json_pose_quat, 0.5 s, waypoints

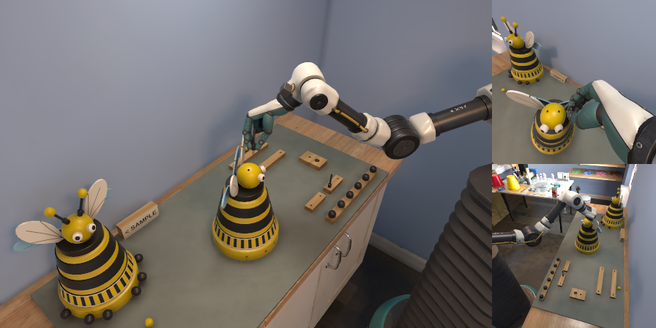R 692 -360 335, 28 30 -91, 69 -73 -3, 0, tips 16 41 124, 24 61 125, 6 50 124, -10 43 56, -22 42 51. Base. Camera 975 398 928, -25 -73 -63, -95 32 -1
{"arm": {"position": [0.692, -0.360, 0.335], "rotation": [0.093, -0.909, -0.358, -0.190], "gripper": 0.000, "thumb": [0.016, 0.041, 0.124], "index": [0.024, 0.061, 0.125], "middle": [0.006, 0.050, 0.124], "ring": [-0.010, 0.043, 0.056], "little": [-0.022, 0.042, 0.051]}, "base": [0.000, 0.000, 0.000]}

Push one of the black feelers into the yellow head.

{"arm": {"position": [0.708, -0.354, 0.328], "rotation": [0.096, -0.897, -0.378, -0.207], "thumb": [0.017, 0.048, 0.122], "index": [0.023, 0.053, 0.123], "middle": [0.006, 0.051, 0.125], "ring": [-0.011, 0.044, 0.055], "little": [-0.021, 0.042, 0.051]}, "base": [0.000, 0.000, -0.001]}
